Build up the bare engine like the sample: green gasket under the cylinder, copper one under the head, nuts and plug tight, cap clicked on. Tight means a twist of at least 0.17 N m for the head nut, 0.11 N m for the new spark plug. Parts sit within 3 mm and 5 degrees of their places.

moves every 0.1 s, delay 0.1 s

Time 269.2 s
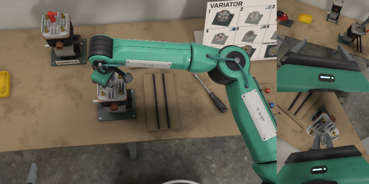C568 R469711344501600501455501411020e561667337 L407685266485564575598500519110e399721168

hold
R502498500
R503496500
R504496499
R504497498500500499500
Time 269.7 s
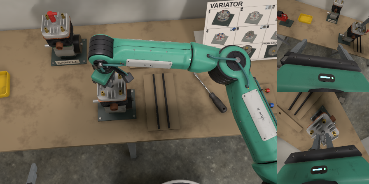C568 R469710344501600501455501411020e562666337 L407685266485564575598500519110e399721167

hold
hold
R502499500
hold
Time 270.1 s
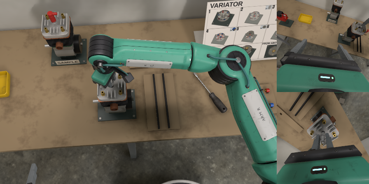C568 R470710343502600501455502411020e562666337 L407685266485564575598500519110e399721167

hold
hold
R501500499
R501502499
R501504500
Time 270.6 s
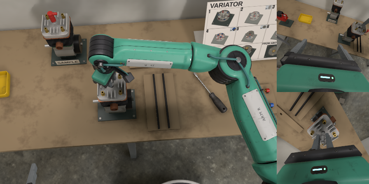C568 R470710343502600501455501411020e562666337 L407685266485564575598500519110e399721167

R502505500
R502505500
R502504500
R502502500500500500500
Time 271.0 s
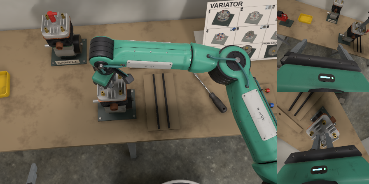C568 R470713343502600500455501411020e562667337 L407685266485564575598500519110e399721167

R502499500
hold
hold
hold
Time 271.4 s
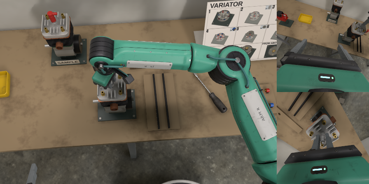C568 R470713343502600500455501411020e562667337 L407685266485564575598500519110e399721167

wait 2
R502499500501524500500
R502499500501549500500
R502499500501561500500
R503499501501561500500
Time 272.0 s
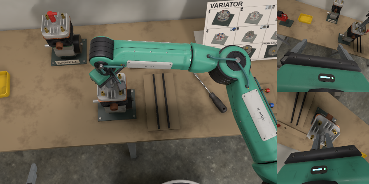C568 R470713343502600500422501438020e562667337 L407685266485564575598500519110e399721168

R503499501502563499500e498493497
R503499501502562499500
R503499501502562499500
R504499501501562499500
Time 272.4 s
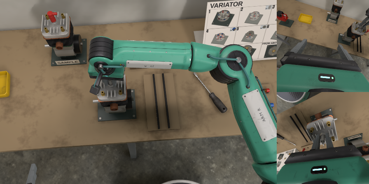C568 R469713343501600500402501521020e562664336 L407685265485564575598500519110e399721167

R504499501501562499500e498490496
R505499501502563499500
R505499500502562499500
R505499500501563498500
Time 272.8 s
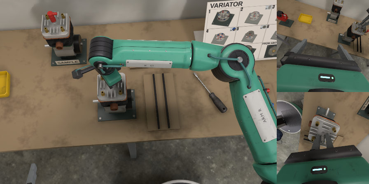C568 R469713343501600500454500589020e562661335 L407685266485564575598500519110e399721167

R505499500501563499500
R505499499501562499500
R506499499501562498500e496489494
R506499498501561498500e495488493
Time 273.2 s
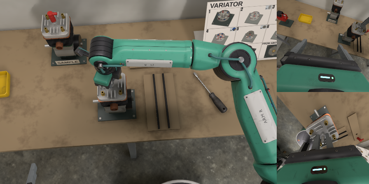C568 R469713344500600500530500595020e563658334 L407685266485564575598500519110e399721167

R505499498501562498500e495489493
R505499498500562498500e495491493
R505499497500561498500
R504499497500562498500
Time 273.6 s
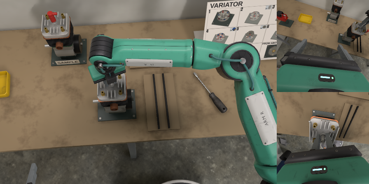C568 R469713344500600500596500528020e563652332 L407685266485564575598500519110e399721168

R504499497500562498500
R504499497501561499500
R503499497501561498500
R503499497500557499500
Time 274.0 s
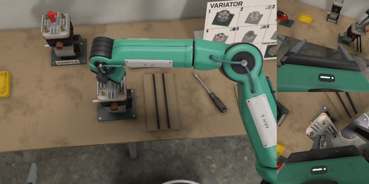C568 R470713344501600501583500444020e562648330 L407685266485564575598500519110e399721168

R502499497500538499500
R502499497500516499500
hold
R502499498499500500500
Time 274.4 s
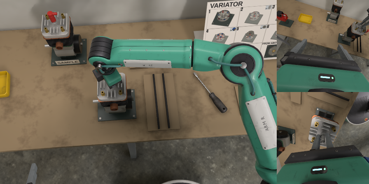C568 R470713344502600501550500413020e561645327 L407685266485564575598500519110e399721168

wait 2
R502499498500500500514
R502499498499496500509
R502499498499476500500e497505502
R501500499499453500500
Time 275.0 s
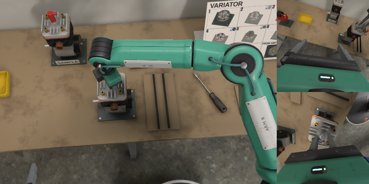C568 R470713343502600500552499414029e561645328 L407685266485564575598500519110e399721168

R501500499499441500500
R502500500499439500500
R502499500499439500500
R502499500499439500500
